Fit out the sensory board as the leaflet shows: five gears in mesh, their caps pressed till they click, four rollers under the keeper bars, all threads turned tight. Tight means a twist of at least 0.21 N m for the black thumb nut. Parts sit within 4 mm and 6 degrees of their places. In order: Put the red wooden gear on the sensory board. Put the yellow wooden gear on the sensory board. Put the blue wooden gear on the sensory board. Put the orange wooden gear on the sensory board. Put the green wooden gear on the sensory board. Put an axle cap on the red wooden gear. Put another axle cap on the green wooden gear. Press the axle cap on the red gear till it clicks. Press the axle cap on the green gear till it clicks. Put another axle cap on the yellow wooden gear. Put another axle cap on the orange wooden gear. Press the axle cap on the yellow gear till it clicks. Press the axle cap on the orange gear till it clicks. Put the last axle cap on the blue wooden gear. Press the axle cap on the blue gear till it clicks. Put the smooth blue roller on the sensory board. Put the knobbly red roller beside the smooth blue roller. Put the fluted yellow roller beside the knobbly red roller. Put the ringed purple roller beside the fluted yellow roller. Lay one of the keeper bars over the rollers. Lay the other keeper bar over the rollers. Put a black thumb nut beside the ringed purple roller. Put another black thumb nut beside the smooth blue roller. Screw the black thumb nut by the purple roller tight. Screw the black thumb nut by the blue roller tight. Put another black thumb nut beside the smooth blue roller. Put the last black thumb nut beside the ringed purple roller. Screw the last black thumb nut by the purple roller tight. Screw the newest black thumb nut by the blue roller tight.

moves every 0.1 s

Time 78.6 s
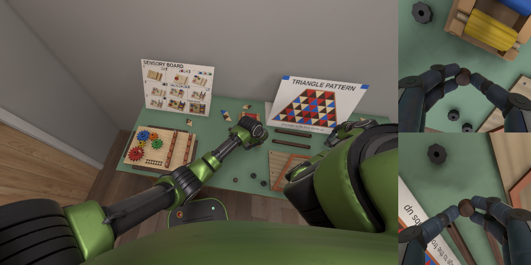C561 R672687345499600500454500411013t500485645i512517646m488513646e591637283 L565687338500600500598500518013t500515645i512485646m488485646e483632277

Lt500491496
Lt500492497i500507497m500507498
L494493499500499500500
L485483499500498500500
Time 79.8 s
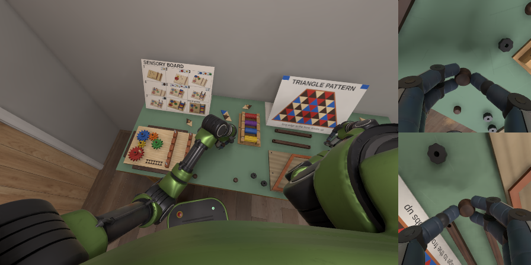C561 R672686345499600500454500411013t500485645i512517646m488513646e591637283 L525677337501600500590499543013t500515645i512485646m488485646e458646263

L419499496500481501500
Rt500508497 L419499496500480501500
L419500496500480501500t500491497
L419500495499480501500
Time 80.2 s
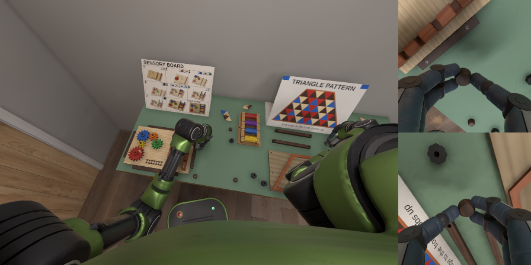C561 R672686345499600500454500411013t500485645i512517646m488513646e591637284 L498677336501600500578499562013t500515645i512485646m488485646e446650252

L419501495499480501500
L419500496500480501500
L419501496500480501500
L419501496500480501500
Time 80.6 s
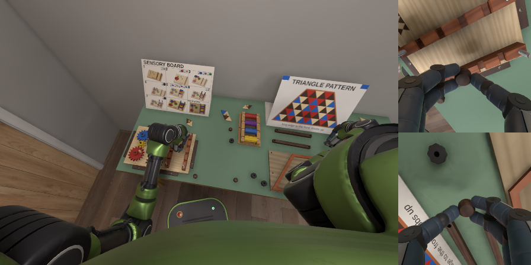C561 R673686345499600500454500411013t500485645i512517646m488513646e591637284 L471677335501600500562499579013t500515645i512485646m488485646e441651242

L419502496500481501500
L419502496500482501500
L419503496500484501500
L419504496500485501500
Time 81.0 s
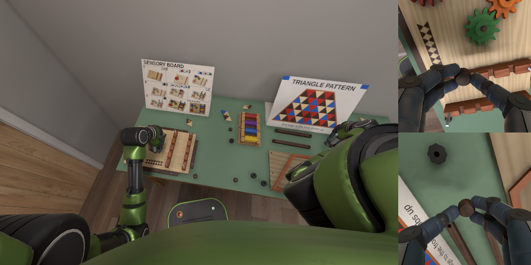C561 R673686345499600500454500411013t500485645i512517646m488513646e592637284 L444677334501600500544499590013t500515645i512485646m488485646e440651237

L421507496500487502500
L423509496500489502500
L433514496499492501500
L446520497
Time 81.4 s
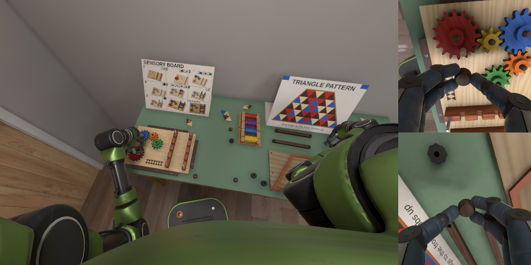C561 R673686345499600500454500411013t500485645i512517646m488513646e592637284 L419680333501600500531500595013t500515645i512485646m488485646e440651238

L464521498500498501500
hold
hold
hold
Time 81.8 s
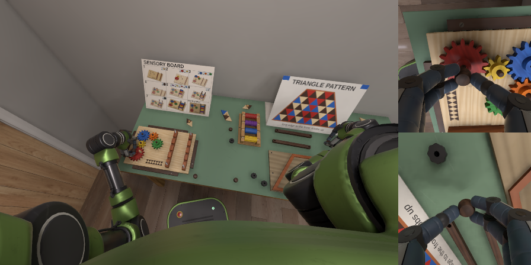C561 R673686345499600500454500411013t500485645i512517646m488513646e592637284 L410685332500600500530500595013t500516645i512485646m488485646e440651240

hold
L499500499
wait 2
L499500499
L498501499
hold
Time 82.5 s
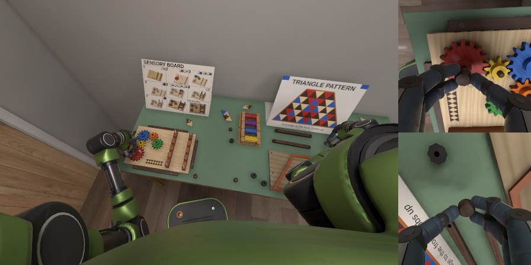C561 R673686345499600500454500411013t500485645i512517646m488513646e592637284 L410686332500600500530500595013t500516645i512485646m488485646e440651240

hold
hold
L500503500498500499500
L501507500496500498500
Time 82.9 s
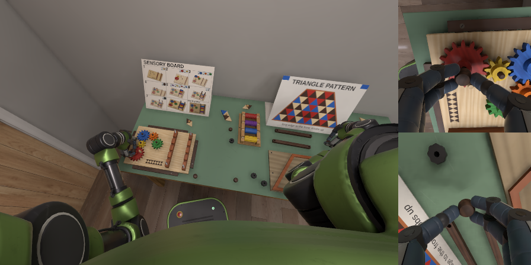C561 R673686345499600500454500411013t500485645i512517646m488513646e592637284 L410686333500600499530501595013t500516645i512485646m488485646e440651240

L501509500
L500509499
L500508499
L500507499
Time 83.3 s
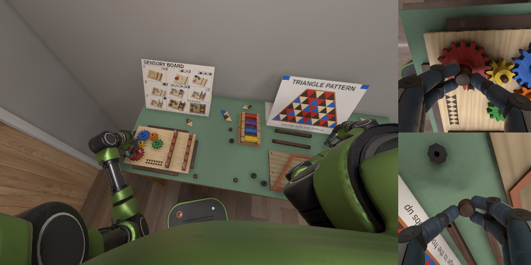C561 R673686345499600500454500411013t500485645i512517646m488513646e592637284 L410689333501600496530503595013t500516645i512485646m488485646e439651241

L500505499
hold
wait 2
Lt500496499i500504499m500504499
Lt500501500i500501500m500501500
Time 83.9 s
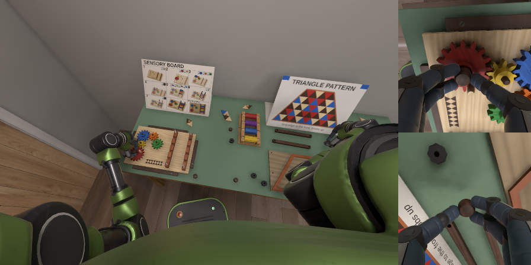C561 R673686345499600500454500411013t500485645i512517646m488513646e592637284 L410690333501600496530503595014t500516645i512485646m488485646e439651241

Lt500502500i500499500m500498500
Lt500503500i500497500m500497500
Lt500503500i500496500m500496500
hold
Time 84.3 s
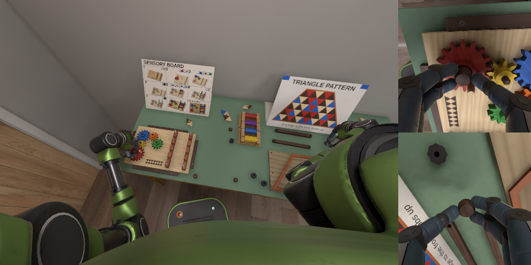C561 R673686345499600500454500411013t500485645i512517646m488513646e592637284 L410691333501600496530503595019t500519645i512482646m488482646e439651241

hold
Lt500502500i500498500m500498500
Rt500507498i500491497 L499498499501500500500
L499496499503500501500t500502500
L499492499504500501500i500499500
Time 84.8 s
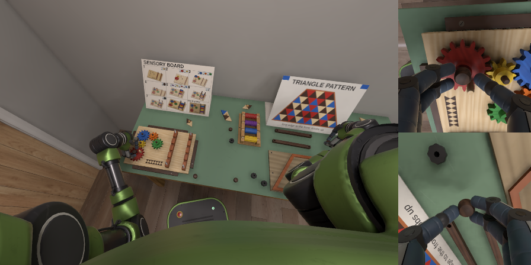C561 R673686345499600500454500411013t500485645i512516646m488513646e592637284 L410690333501600497530502595025t500521645i512479646m488479647e440651240

L499488499
Ri500492497m500495498 L499486499
Rt500507498i500493497m500496498 L499487499
L499491499t500496500i500505500m500505500
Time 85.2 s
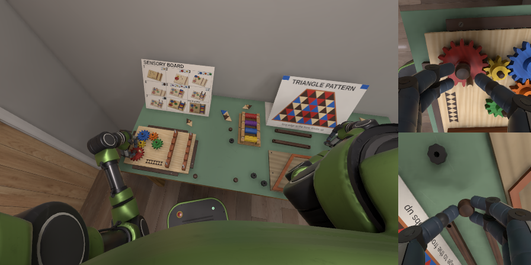C561 R673686345499600500454500411013t500484645i512516646m488513646e592637284 L410686333500600500530500595026t500522645i512479646m488479647e440651240

Rm500496499 L499494499
Lm500505500
Lt500496500i500505500m500505500
L500502499t500496500i500505500m500505500
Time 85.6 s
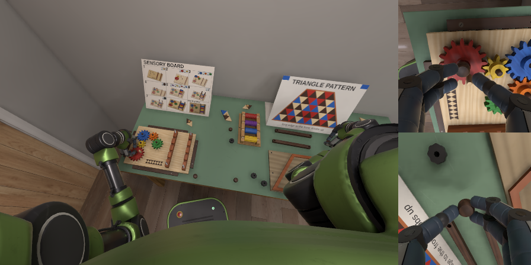C561 R673686345499600500454500411013t500484645i512516646m488513646e592637284 L410685333500600500530500595017t500518645i512484646m488484647e440651240

L500503499t500496500i500505500m500505500
Rt500506498i500494498m500496499 L500506499t500496500i500505500m500505500
L499508499t500496500i500505500m500505500
Rm500497499 L499510499t500496500i500505500m500505500
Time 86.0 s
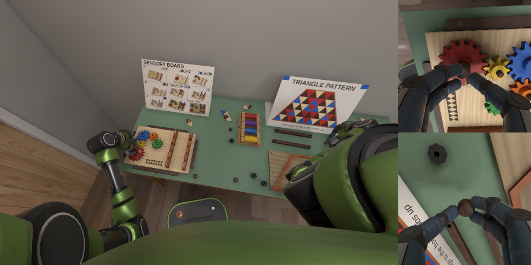C561 R673686345499600500454500411014t500484645i512516646m488513646e592637284 L410686333500600500530500595006t500513645i512490647m488490647e440651240

L499511499t500496500i500505500m500505500
Rt500505498 L499511499t500496500i500505500m500505500
Ri500495498 L500511500t500496500i500505500
Lt500496501
